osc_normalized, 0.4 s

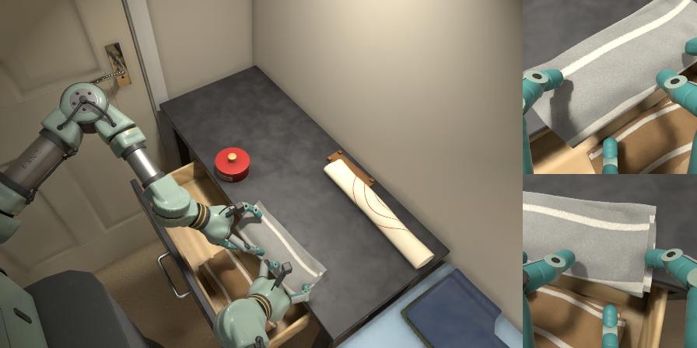R 582 -110 850, 67 26 -69, -7 -91 -41, 79, tips 0 -48 146, 41 24 147, -41 24 147. L 580 42 849, 63 -36 -69, -13 -92 36, 103, tips 0 60 147, 52 -30 147, -52 -30 147. Base. Camera 336 -356 1732, 34 50 -80, 84 -55 2

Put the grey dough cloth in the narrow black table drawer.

[0.134, 0.003, 0.001, 0.000, 0.000, 0.000, -0.09, 0.000, 0.008, 0.000, -0.009, -0.007, 0.000, 0.009, -0.007, 0.000, 0.145, 0.008, 0.005, 0.000, 0.000, 0.000, -0.41, 0.000, -0.010, 0.000, -0.015, 0.008, 0.000, 0.015, 0.007, 0.000, 0.000, 0.000, 0.000]
